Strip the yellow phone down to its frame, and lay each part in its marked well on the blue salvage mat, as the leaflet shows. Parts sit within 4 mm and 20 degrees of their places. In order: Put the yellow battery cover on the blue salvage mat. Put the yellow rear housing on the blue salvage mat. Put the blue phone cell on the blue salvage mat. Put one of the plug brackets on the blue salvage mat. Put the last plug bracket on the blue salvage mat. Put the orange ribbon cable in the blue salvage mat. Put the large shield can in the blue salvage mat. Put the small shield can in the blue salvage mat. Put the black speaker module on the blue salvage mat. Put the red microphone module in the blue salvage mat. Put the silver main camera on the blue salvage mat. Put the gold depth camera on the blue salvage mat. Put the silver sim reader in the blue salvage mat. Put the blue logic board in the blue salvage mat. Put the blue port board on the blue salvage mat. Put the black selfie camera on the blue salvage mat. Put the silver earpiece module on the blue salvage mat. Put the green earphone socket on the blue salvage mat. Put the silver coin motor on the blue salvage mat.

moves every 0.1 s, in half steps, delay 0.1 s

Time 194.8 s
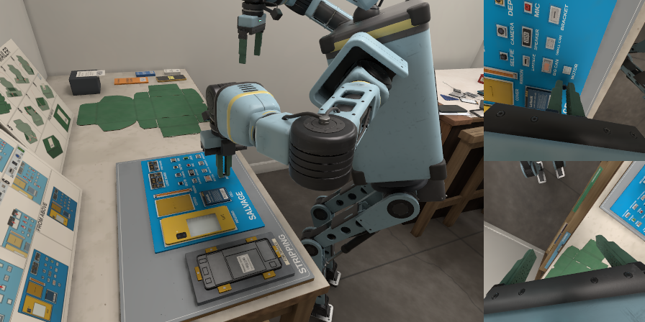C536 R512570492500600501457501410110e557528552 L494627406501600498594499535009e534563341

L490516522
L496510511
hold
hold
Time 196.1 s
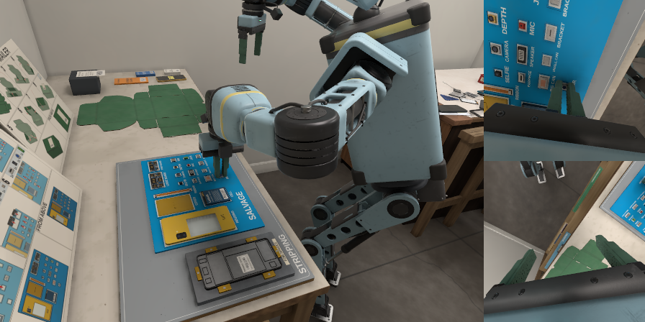C536 R512570492500600501457501410110e557528552 L492631410499600500594501534014e529561344

hold
L500494500
L500480500
L496466502
L489458507
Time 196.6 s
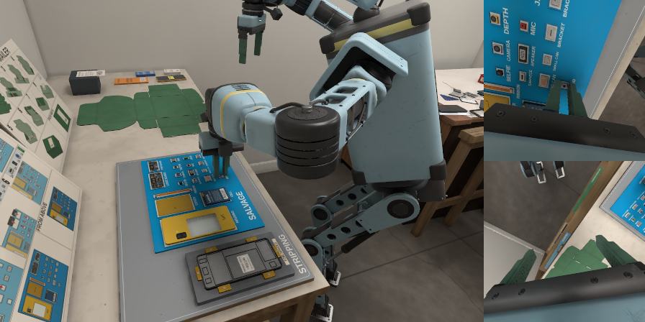C536 R512570492500600501457501410110e557528552 L492629410499600500594501534014e529561344

L478450515500500500540
L466440524498500499540
L459436527498500499540
L458434529500500500540e464472530
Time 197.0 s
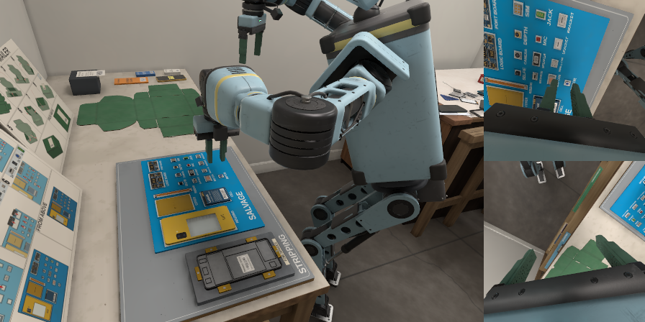C536 R512570492500600501457501410110e557528552 L488618414500600500594500534032e525557347

L463438525500500500540
L470450520500500500540
L478460515500500500535
L486468508
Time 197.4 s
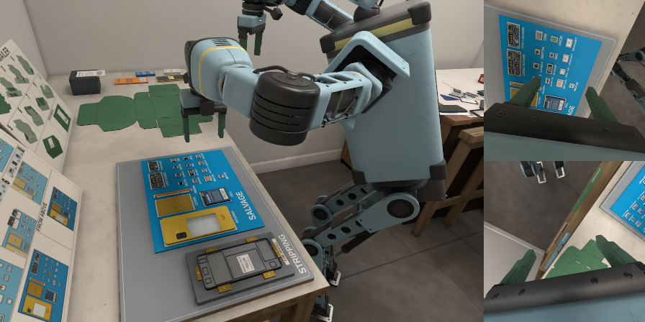C536 R512570492500600501457501410110e557528552 L480605419500600500594500534090e519551353

L494480503
hold
hold
L500500500
